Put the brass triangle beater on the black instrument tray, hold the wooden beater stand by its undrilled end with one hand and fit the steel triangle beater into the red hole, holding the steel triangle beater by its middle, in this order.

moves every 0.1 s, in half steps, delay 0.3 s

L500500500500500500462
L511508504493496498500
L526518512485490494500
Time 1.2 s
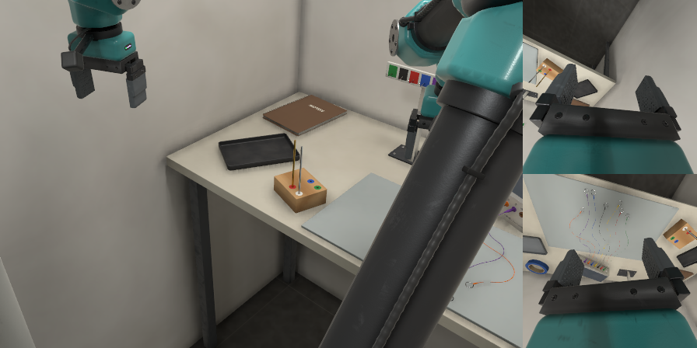C534 R575608422501600500406500534094 L437594446500600500406500534094

L541530520474482491500
L553538523466478487500
L563544528460474487500
L571548532456470485500
L575552533453470485500
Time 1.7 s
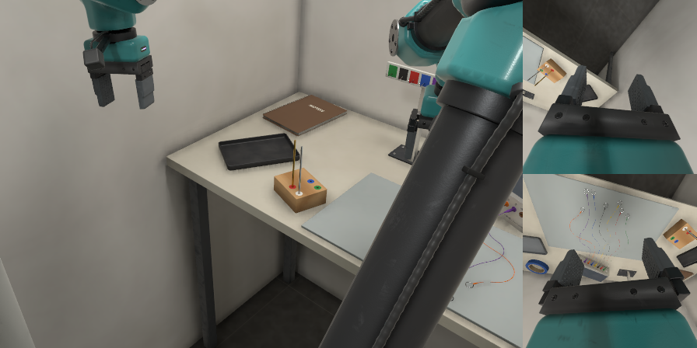C534 R575608422501600500406500534094 L444599450506599485403510523063

L577550535452470483500
L578550536452468483500
L576548538453468482500
L578548539453468482500
L576548538452468483500
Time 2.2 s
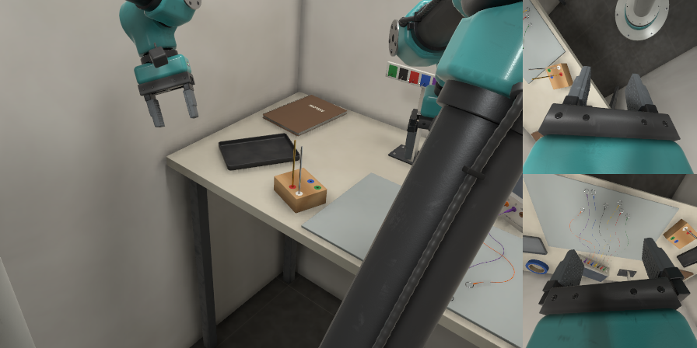C534 R575608422501600500406501534094 L464613458529581450404526487056

L578550539452468483500
L575546542453468482500
L576546543452466483500
L577548545452466483500
L576546543453468482500
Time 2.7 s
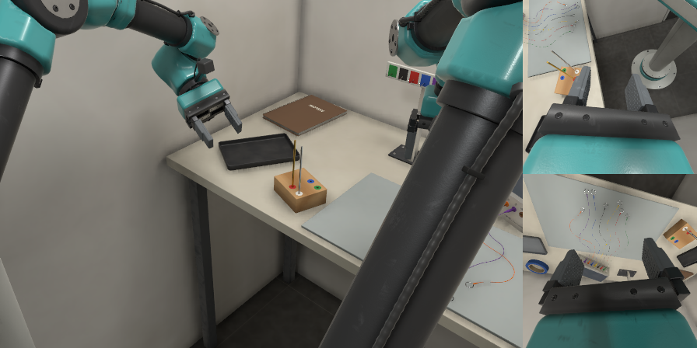C534 R575608422501600500406501534094 L485626469557547433419525448056

L573546543455468483500
L557534533463474487500
L535522523477484491500
L519510513488490495500
L511506507493494498500
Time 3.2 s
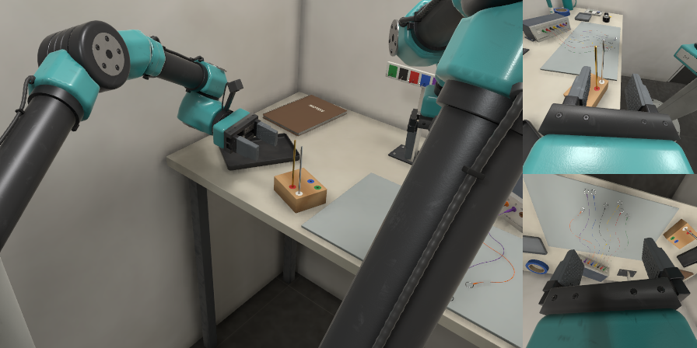C534 R575608422501600500406500534094 L506639481581508442441506419056

hold
hold
hold
L503500497500500500462
L512500493
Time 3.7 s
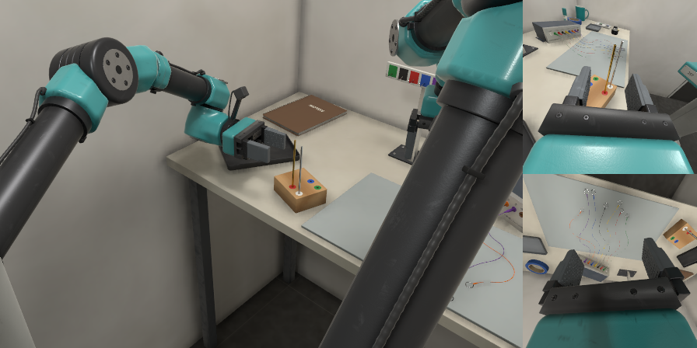C534 R575608422501600500406500534094 L509641484585500447447500415056

L523500483
L535500476
L541500471
L535500476
L521500485
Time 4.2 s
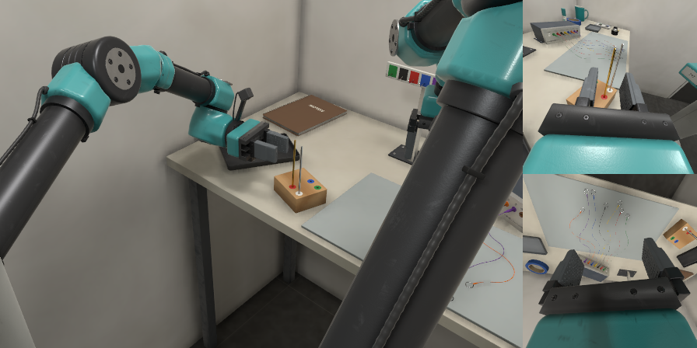C534 R575608422501600500406500534094 L513641481585500447447500415032

L509502492
L505500496
hold
hold
hold
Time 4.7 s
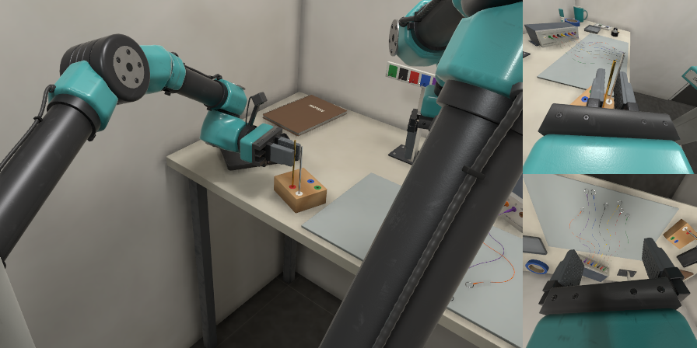C534 R575608422501600500406500534094 L520641476585500447447500415018

L501500502500498500482
hold
L500500500500500500500
hold
hold
hold
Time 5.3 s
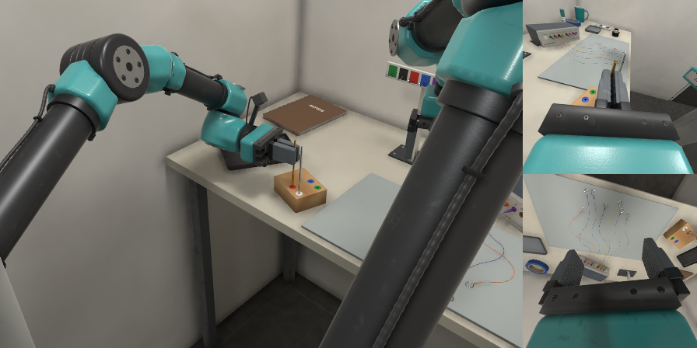C534 R575608422501600500406500534094 L520641477585500447447500415004

L500494500
L500484500
L500474500
L500466500
L500460500
L500458500
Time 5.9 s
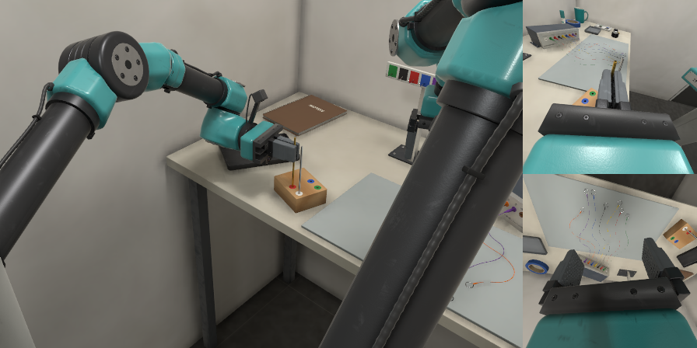C534 R575608422501600500406500534094 L520639476585500447447500415003

L500452503503498503500
L499452508504498507500
L498470520507494518500
L498492528513490528500
L497504531517488530500
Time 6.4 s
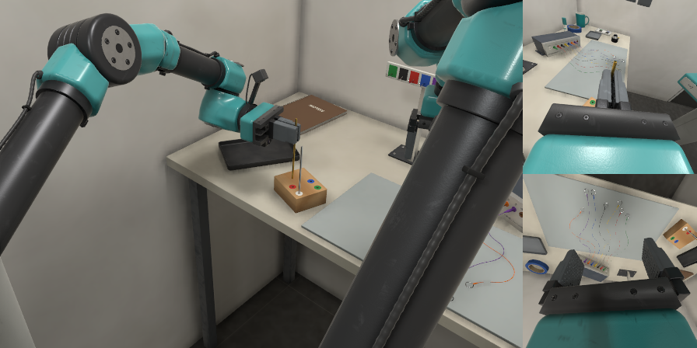C534 R575608422501600500406500534094 L520627477585502448448500415003

L496512532516490531500
L494514534516490531500
L494514534517488533500
L494518534517488533500
L496522535516488531500
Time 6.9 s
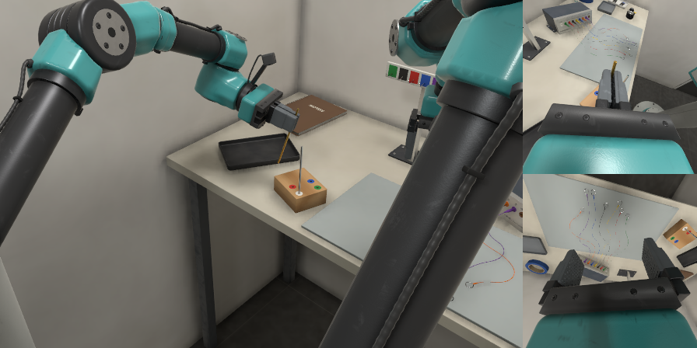C534 R575608422501600500406500534094 L519626485585530457455498411003

L494528539516488531500
L494530539517488533500
L492534541517488533500
L491536542516488531500
L492540543516490531500
